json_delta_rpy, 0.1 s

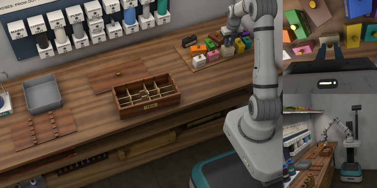R -105 -534 83, 0 0 -100, -100 10 0, 23. Base. Camera 822 656 1463, -20 -59 -78, -93 36 -3

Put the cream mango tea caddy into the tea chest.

{"arm": {"position": {"x": 0.0, "y": 0.0, "z": -0.6}}}
